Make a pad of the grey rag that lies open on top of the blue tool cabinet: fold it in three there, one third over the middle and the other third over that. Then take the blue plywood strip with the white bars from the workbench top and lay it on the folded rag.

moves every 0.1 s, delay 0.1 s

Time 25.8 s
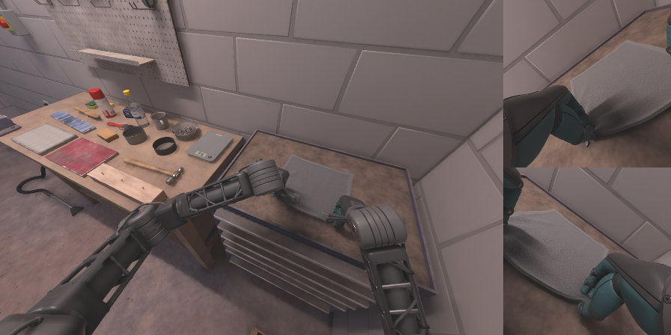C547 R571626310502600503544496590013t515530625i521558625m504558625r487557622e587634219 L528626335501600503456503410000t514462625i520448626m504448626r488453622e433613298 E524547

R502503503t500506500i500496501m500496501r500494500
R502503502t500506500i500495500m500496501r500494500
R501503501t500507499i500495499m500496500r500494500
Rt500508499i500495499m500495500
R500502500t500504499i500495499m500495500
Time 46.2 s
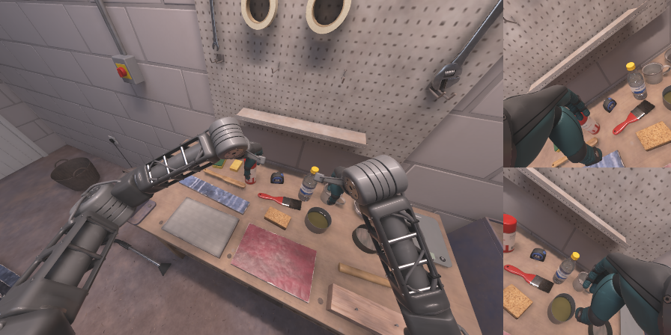C547 R564608321500600500540500591036t515521624i521572625m504572625r487572622e590615235 L505608347500600500460500409060t515491624i521416626m504416625r488415622e414595302 E524547

hold
hold
R506500498 L491509505t500507500i500492500m500492500r500492500
R512500495 L482518510500501500500t500514500i500485500m500486500r500486500
R517500492 L473526515
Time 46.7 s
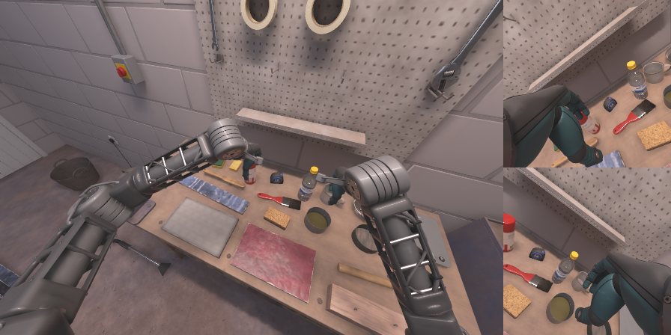C547 R566608320500600500540500591036t515521624i521572625m504572625r487572622e591615235 L503611348500600500460500409069t515495624i521411626m504411625r488410622e413596301 E524547

R520500491 L469530518500501500500m500493500
R521500491 L467533519500502500500r500498500
R521500491 L466534519
R522500491 L466534519500501500500
R522500491 L466533519500501500500
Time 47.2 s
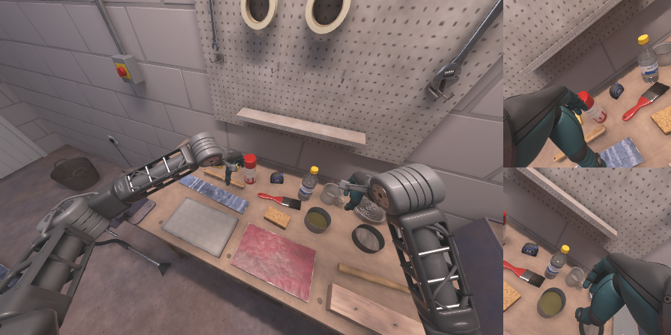C547 R578608315500600500540500592036t515521624i521572625m504572625r487572622e597616228 L485629358500600500457500410089t515505624i521401626m504401625r488401622e396600293 E524547

R522500490 L467533519500502500500
R521500490 L467533519
R521500491 L467534519500501499500e484498489
R520500492 L467534519501501499500
R517500493 L468536518501501500500
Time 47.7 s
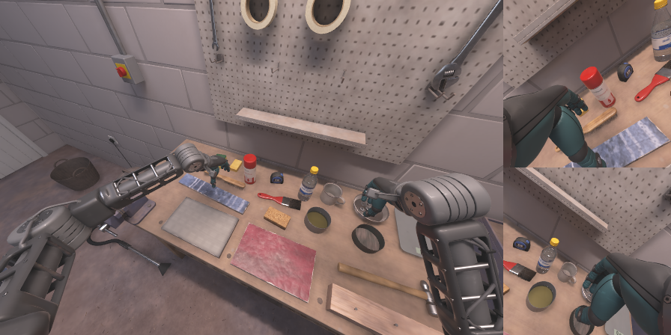C547 R589608311500600500540500592036t515521624i521572625m504572625r487572622e603617222 L467647368500600500454500411089t515505624i521401626m504401625r488401622e387600286 E524547

R514500494 L471538516500501500500
R510500496 L474540515
R505500498 L478540513
L483534510
L488526507
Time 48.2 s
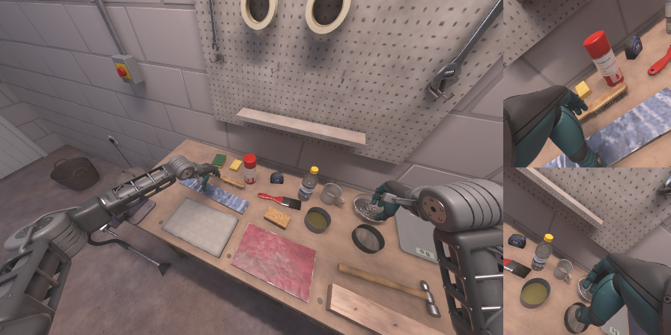C547 R593608309500600500540500592036t515521624i521572625m504572625r487572622e605617219 L454667376500600500454500411089t515505624i521401626m504401625r488401622e387604284 E524547

L494514504
hold
hold
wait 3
R501499499
hold
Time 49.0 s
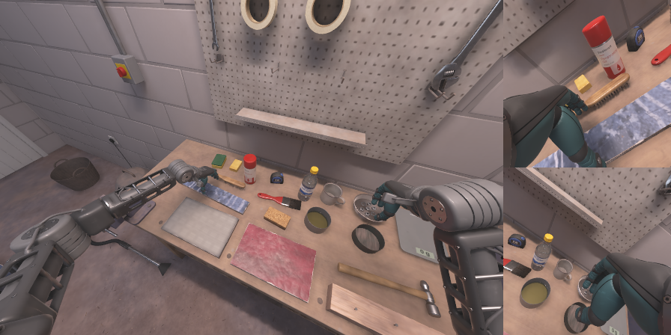C547 R593608309500600500540500592036t515521624i521572625m504572625r487572622e605617219 L452670377500600500454500411089t515505624i521401626m504401625r488401622e387605284 E524547

R501500499
hold
hold
L500510500
L500520500
R500500500 L500526499500501501500
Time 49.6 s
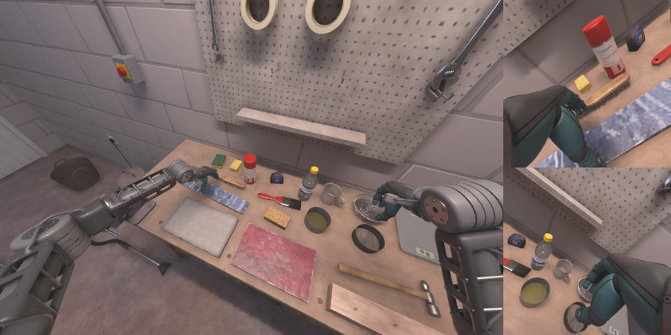C547 R594608308500600500540500592036t515521624i521572625m504572625r487572622e605617219 L452672377500600500454500411089t515505624i521401626m504401625r488401622e388606284 E524547

L500524499
L500520500
L500516500
L501513500
L500511500
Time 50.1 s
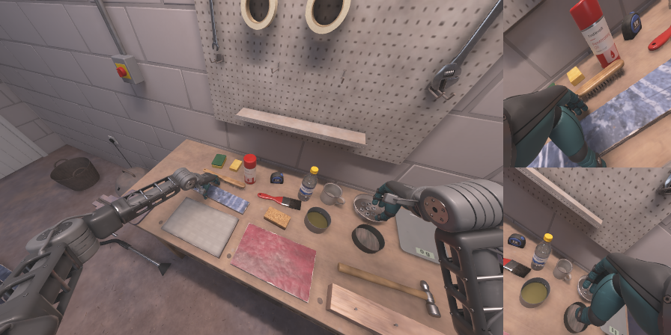C547 R594608308500600500540500592036t515521624i521572625m504572625r487572622e605617219 L452684376500600500453500412089t515505624i521401626m504401625r488401622e391611284 E524547

L500507500
hold
hold
L499502497t500494500i500504499m500505500r500504500
L499499496
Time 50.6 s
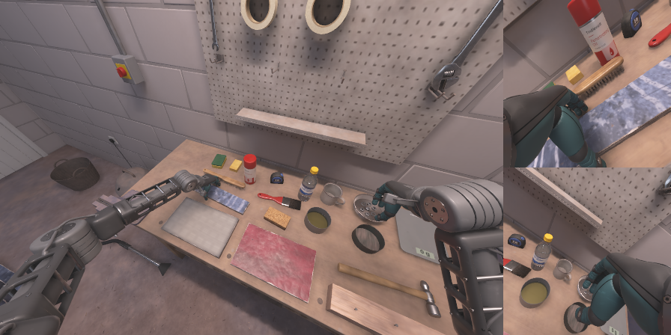C547 R594608308500600500540500592036t515521624i521572625m504572625r487572622e605617219 L453685377500600501453501412088t515505624i521401626m504403625r488401622e391611284 E524547

L499499497499499500500t500494500i500504500r500504500
Lt500498500m500501500r500505500
Lt500490501i500507501m500503501
Lt500483500i500511500m500505500
Lt501482500i500511500m500506500r500505500
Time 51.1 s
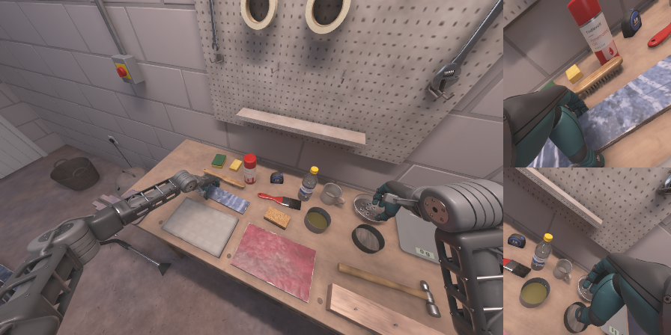C547 R594608308500600500540500592036t515521624i521572625m504572625r487572622e605617219 L452685376500600500454500411070t515495625i521410626m504408625r488408622e391611283 E524547

Lt500489500m500505500r500507500
L500500500t500500499i500502500r500509500
Lt500504500i499500500m499500500r500499500
Lm500499500r500499500
Lt500501500r500500499
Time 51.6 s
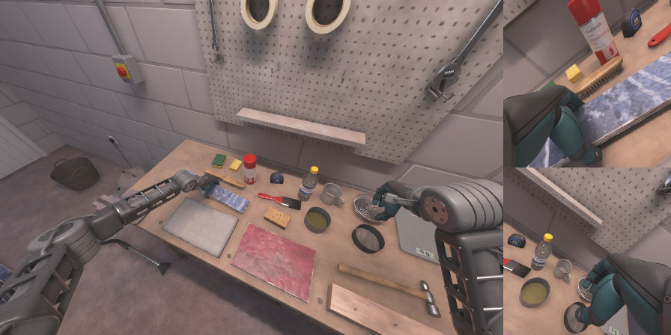C547 R594608308500600500540500592036t515521624i521572625m504572625r487572622e605617219 L452685376500600500454500411064t515492624i521413625m504414625r488413622e391611283 E524547

Lt500497500i500502500m500498500r500501500
Lt500489500i500505500m500499500r500501500
Lt501481499i500509500m500502500r500502500
Lt501476498i500511500m500505500
Lt501478498m500506500r500503500
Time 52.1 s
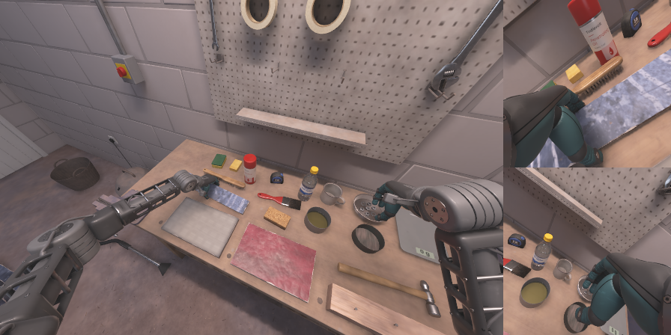C547 R594608308500600500540500592036t515521624i521572625m504572625r487572622e605617219 L452685376500600500454500411063t515492625i521413625m504414625r488412622e391611283 E524547

Li500512500r500504500
Lt500479497i500514499m500504499
Lr500504500
hold
hold
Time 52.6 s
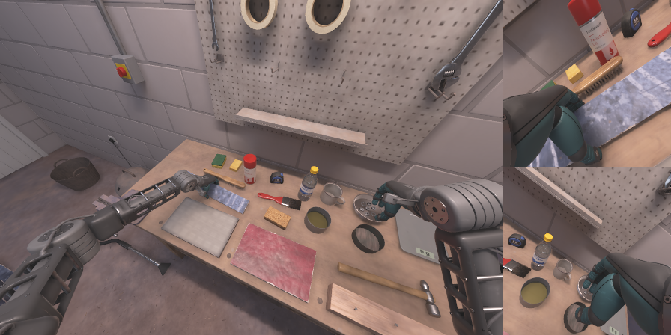C547 R594608308500600500540500592036t515521624i521572625m504572625r487572622e605617219 L452685376500600500454500411058t515490624i521415625m504419624r488413622e391611283 E524547

hold
hold
Lt501484498i500508500m500501500
Lt500495500i500503500m500501500r500501500
Lt500501500i500499500m500499500r500499500
Lt500503500i500497500m500497500r500497500
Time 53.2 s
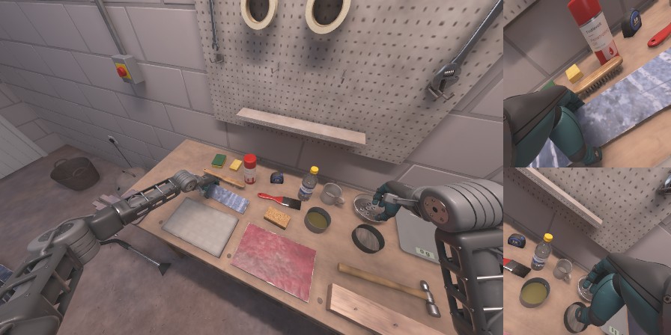C547 R594608308500600500540500592036t515521624i521572625m504572625r487572622e605617219 L452685376500600500454500411059t515491624i521414625m504419624r488414622e391611283 E524547

Lt500504500i500496500m500494500r500494500
Lt500511500i500489500m500485500r500488500
Li500489500m500484500r500491500
Lt500505500i500496500m500487500r500498500
Li500502500m500498500
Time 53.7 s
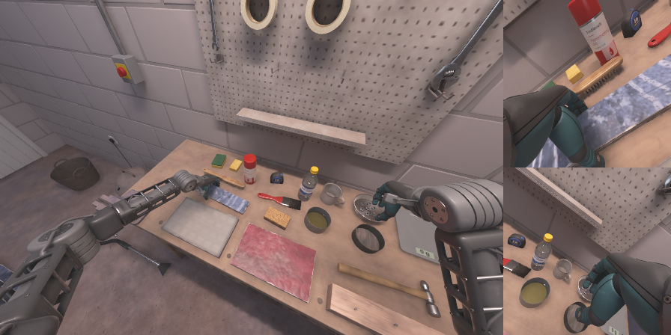C547 R594608308500600500540500592036t515521624i521572625m504572625r487572622e605617219 L452685376500600500454500411086t515503624i521401625m504402625r487402622e391611283 E524547

Lm500503501
Lm500505501
hold
Lm500501500
hold
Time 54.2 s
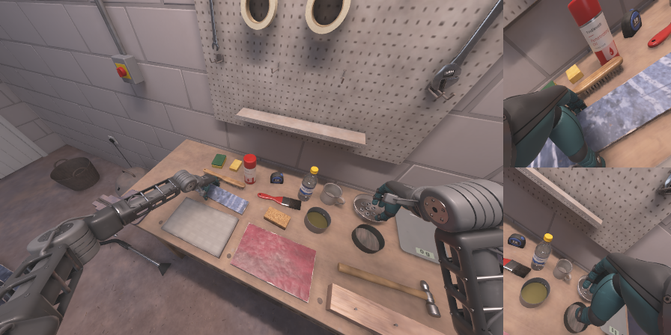C547 R594608308500600500540500592036t515521624i521572625m504572625r487572622e605617219 L452685376500600500454500411083t515502624i521404625m504404626r488404622e391611283 E524547

hold
hold
hold
hold
hold
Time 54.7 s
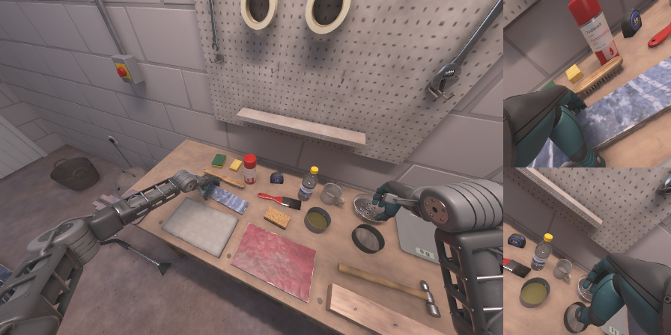C547 R594608308500600500540500592036t515521624i521572625m504572625r487572622e605617219 L452685376500600500454500411083t515502624i521404625m504405625r488404622e391611283 E524547

hold
hold
hold
hold
hold
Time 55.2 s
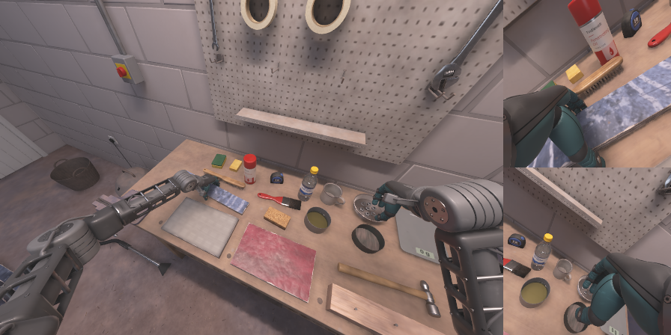C547 R594608308500600500540500592036t515521624i521572625m504572625r487572622e605617219 L452685376500600500454500411083t515502624i521404625m504405625r488404622e391611283 E524547

hold
hold
L500500500500502500500t500495500i500506501m500505500r500504500
L501500501
L500500501500502500500t500496500i500505500m500505500r500504500
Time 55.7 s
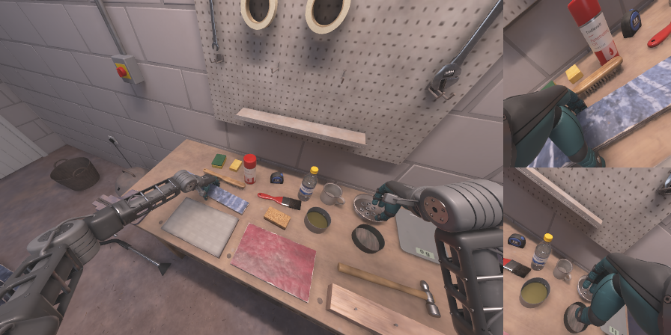C547 R594608308500600500540500592036t515521624i521572625m504572625r487572622e605617219 L452685376500600500452500412077t515499625i521408625m504407625r488406622e391611284 E524547

Lt500498500i500501500m500501500r500503500
Lt500491500i500505500m500502500
Lt500498500i500501500m500501500
Lt500494500i500504500m500502500r500506500
hold
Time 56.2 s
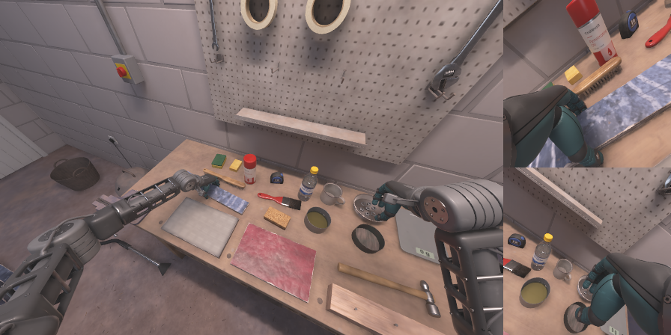C547 R594608308500600500540500592036t515521624i521572625m504572625r487572622e605617219 L452685376500600500451500413069t515495624i521411626m504410625r488410622e391611284 E524547

Lt500495500m500503500r500500499
Lt500496500m500502500
Lt500497500i500502500m500501500
Lt500498500r500501500
Lt500499500i500501500
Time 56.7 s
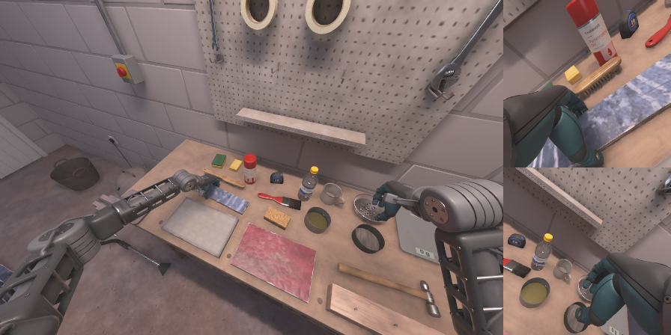C547 R594608308500600500540500592036t515521624i521572625m504572625r487572622e605617219 L452685376500600500451500413069t515496624i521411625m504411625r488411621e391611284 E524547

hold
hold
Lm499500500
Lt500499500
Lt500494501i500503500m500501500r500502501
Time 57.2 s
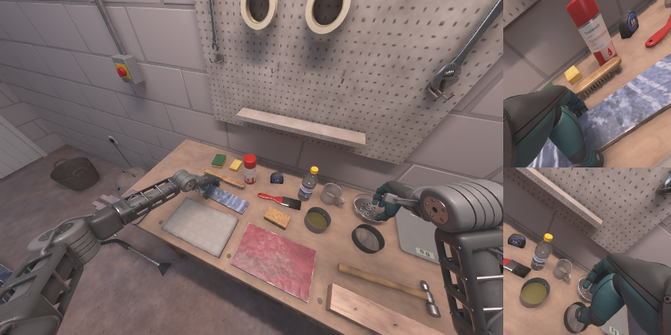C547 R594608308500600500540500592036t515521624i521572625m504572625r487572622e605617219 L452685376500600500451500413070t515496624i521411625m504411625r488412621e391611284 E524547

Lt501486500i500507500m500503499
Lt501479499i500511500m501505499r500503500
Lt501479499i500512500m500506500
Lt501479499i500513500m500507500
Lr500504500
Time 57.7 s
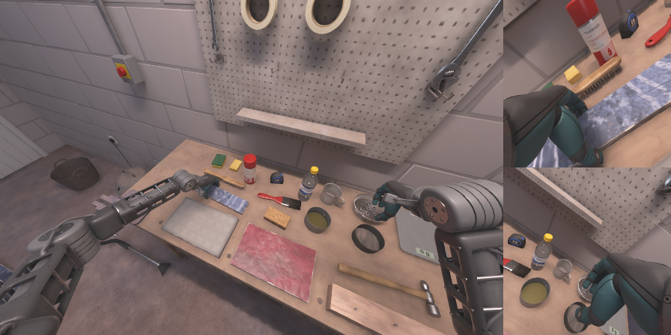C547 R594608308500600500540500592036t515521624i521572625m504572625r487572622e605617219 L452685376500600500451500413067t515494625i521412625m504412625r488412621e391611284 E524547

Lt500479498
hold
hold
hold
hold
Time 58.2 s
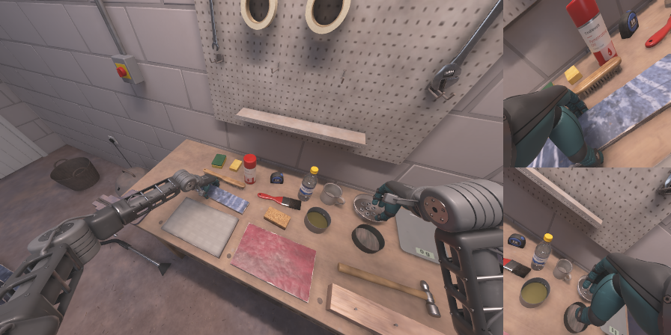C547 R594608308500600500540500592036t515521624i521572625m504572625r487572622e605617219 L452685376500600500451500413067t515494624i521413626m504412625r488413622e391611284 E524547

hold
hold
hold
L500487500
L501473500
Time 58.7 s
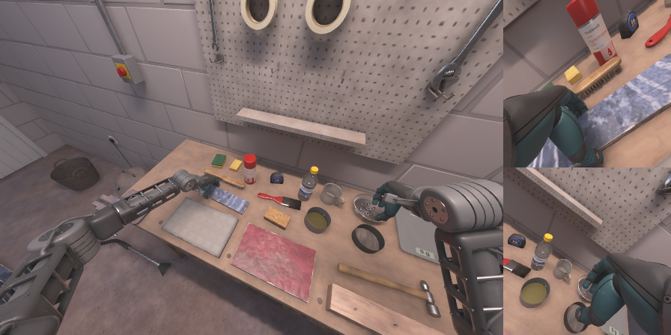C547 R594608308500600500540500592036t515521624i521572625m504572625r487572622e605617219 L452684376500600500451500413067t515494624i521413626m504412625r487413622e390610284 E524547

L500461501e490482503
L500457501
L501455500
L504456498
L509457494
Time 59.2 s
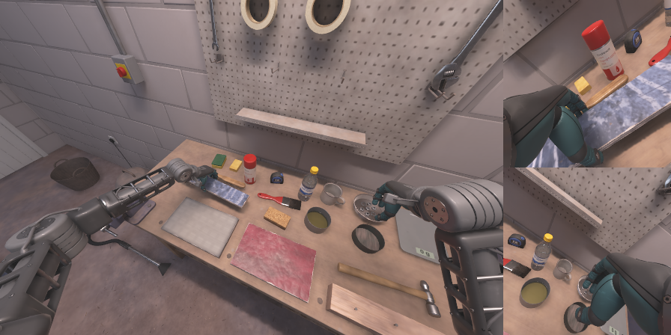C547 R594608308500600500540500592036t515521624i521572625m504572625r487572622e605617219 L453664376500600500451500413067t515494624i521413626m504412625r487413622e385602284 E524547

L514457491
L521461487
L528465483
L534470479
L537474477
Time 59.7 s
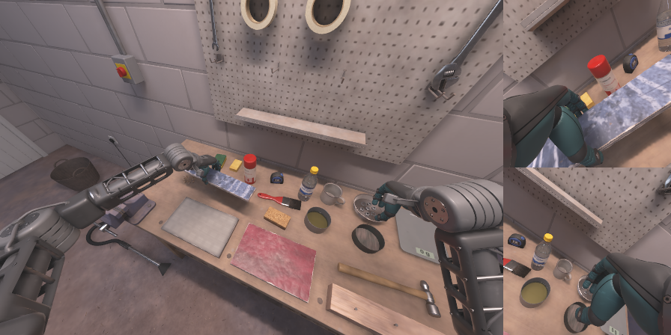C547 R594608308500600500540500592036t515521624i521572625m504572625r487572622e605617219 L463644369500600500451500413067t515494624i521413626m504412625r487413622e386598286 E524547

L538476476
L539477475
L539477476e518501513
L539477476e521500514
L538476476500499500500e524502514
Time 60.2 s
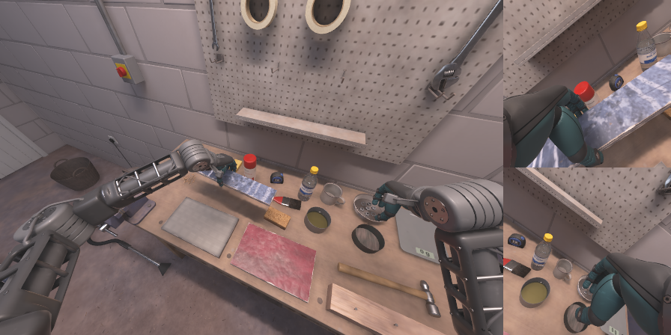C547 R594608308500600500540500592036t515521624i521572625m504572625r487572622e605617219 L484631357500600501451500413067t515494624i521413626m504412625r487413622e394599292 E524547

L537478476e526501514
L530482480
L522486486t499478498i499512499m501506499
L511492493
L504497498
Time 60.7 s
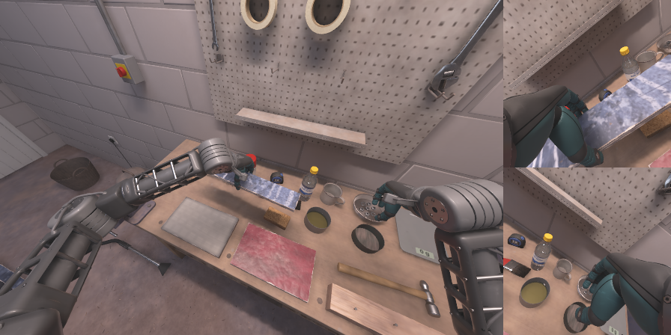C547 R594608308500600500540500592036t515521624i521572625m504572625r487572622e605617219 L499622346500600501452501412067t515494624i521413625m504412625r487413622e404600297 E524547

hold
hold
B500499500
B500495500
B500490500
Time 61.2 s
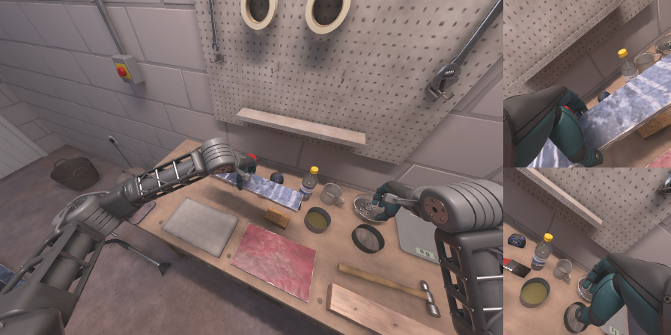C547 R594608308500600500540500592036t515521624i521572625m504572625r487572622e605617219 L499622346500600500452500412067t515494624i521413625m504412625r487413622e405600297 E524547

B500485499
B500481499
B500476499
B500471499
B500466499
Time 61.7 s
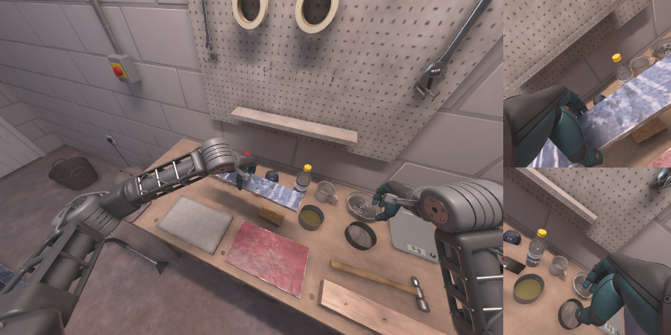C547 R593608308500600500540500592036t515521624i521572625m504572625r487572622e606617218 L499622346500600500452500412067t515494624i521413625m504412625r487413622e406600296 E524547

B501461499
B501457499
B500453498
B501449498
B501445498
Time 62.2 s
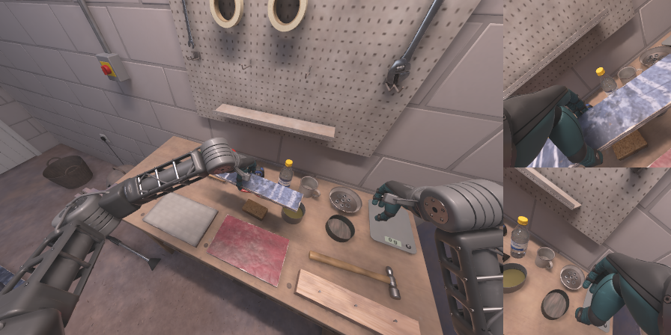C547 R594608308500600500540500592036t515521624i521572625m504572625r487572622e605617219 L499622346500600500452500412067t515494624i521413625m504412625r487413622e404600297 E524547

B501442498
B501439498
B501436498
B502433498
B502431498
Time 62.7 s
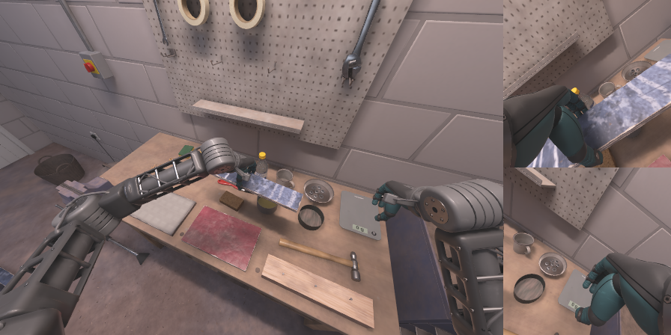C547 R594608308500600500540500592036t515521624i521572625m504572625r487572622e605617219 L499622346500600500452500412067t515494624i521413625m504412625r487413622e404600297 E524547

B501429498
B502427498
B503426497
B502425497
B502424497
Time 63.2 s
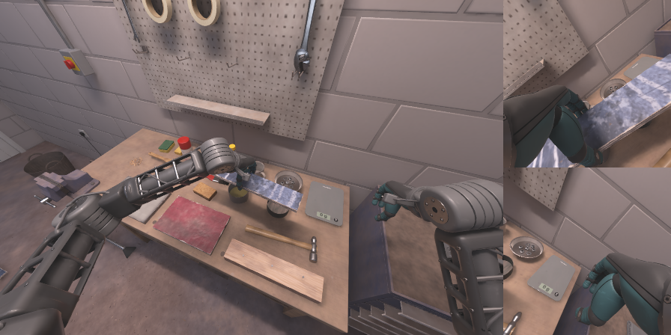C547 R594608309500600500540500592036t515521624i521572625m504572625r487572622e608617217 L500622346500600501452500412067t515494624i521413625m504412625r487413622e408600295 E524547

B503423498
B503423498
B503423498
B503424497
B503425497
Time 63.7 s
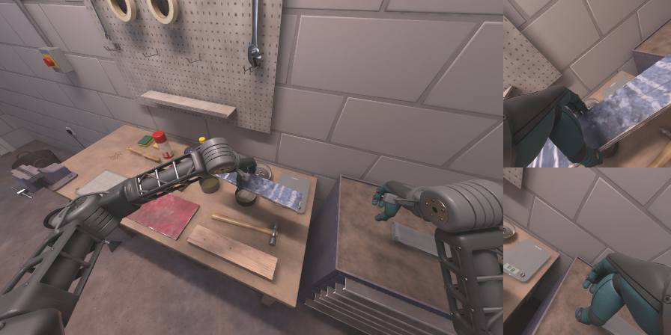C547 R594608308500600500540500592036t515521624i521572625m504572625r487572622e609617217 L499622346500600500452500412067t515494624i521413625m504412625r487413622e408600296 E524547

B503426497
L500499500 B503428498
Lt501478499i500512500 B504430498
B504432498
B503434498
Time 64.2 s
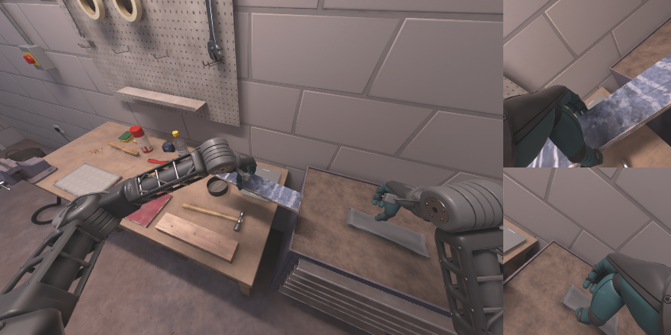C547 R594608308500600500540500592036t515521624i521572625m504572625r487572622e608617218 L499622346500600500452500412067t515494624i521413625m504412625r487413622e408600296 E524547

B503437498
B503440498
B503444498
B503447498
B503451498
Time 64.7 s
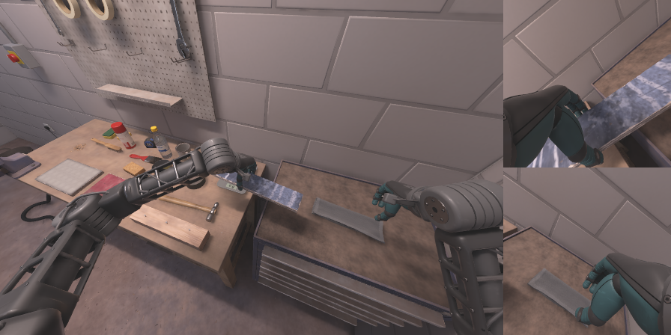C547 R594608308500600500540500592036t515521624i521572625m504572625r487572622e607617218 L500622346500600500452500412067t515494625i521413625m504412625r487413622e407600296 E524547

B503455498
B503459499
B502463499
B502468499
B502473499
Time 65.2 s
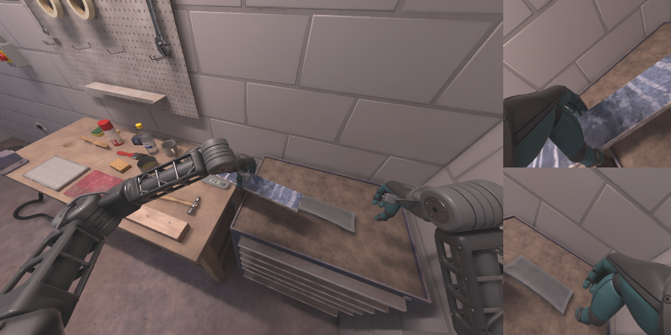C547 R594608308500600500540500592036t515521624i521572625m504572625r487572622e606617219 L500622346500600500452500412067t515494625i521413625m504412625r487413622e406600297 E524547

B501477499
B501482499
B501487500
B500492500
hold
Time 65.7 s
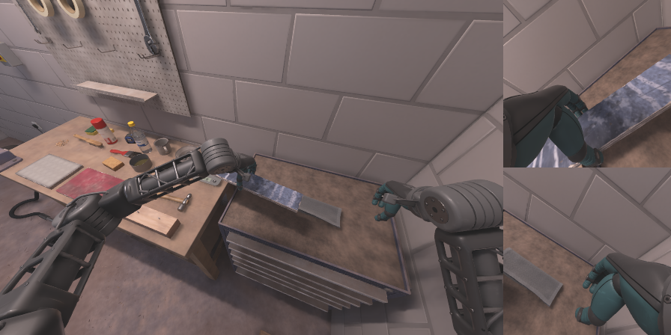C547 R594608308500600500540500592036t515521624i521572625m504572625r487572622e605617219 L500622346500600500452500412067t515494625i521413625m504412625r487413622e404600297 E524547

hold
hold
hold
hold
L514505499
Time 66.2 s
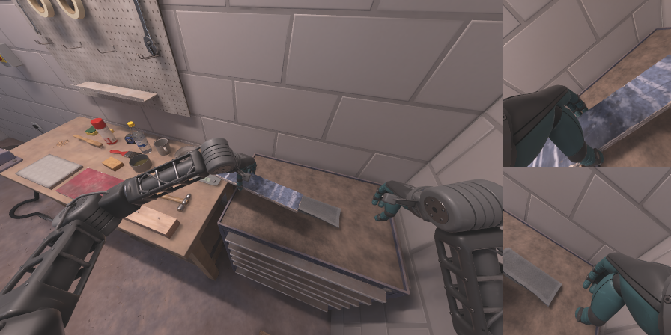C547 R594608308500600500540500592036t515521624i521572625m504572625r487572622e605617219 L500622346500600500452500412067t515494625i521413625m504412625r487413622e404600297 E524547

L528511499500499500500
L542517498
L547520498500499500500
L550522497500499500500
L550521498500498500500
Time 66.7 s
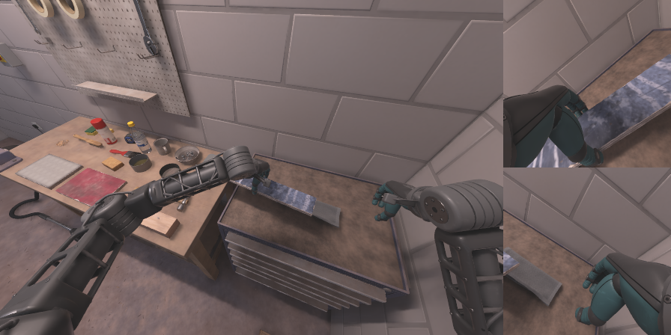C547 R594608308500600500540500592036t515521624i521572625m504572625r487572622e605617219 L517630346500600500453500412067t515494625i521413625m504412625r487413622e423606301 E524547

L550521498
L550521497501499499500e544505499
L550521497501499499500e545503497
L550521498500498500500e547501494
L547522498e546500492
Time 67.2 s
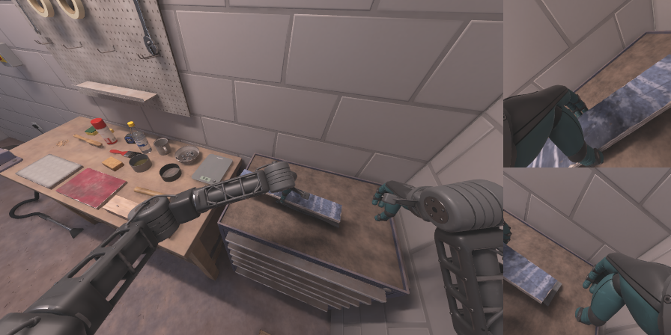C547 R594608308500600500540500591036t515521624i521572625m504572625r487572622e605617219 L544642344500600500456500410067t515494625i521413625m504412625r487413622e448608300 E524547

L543522498
L534523499501499499500
L527523499
L518522499
L511519500
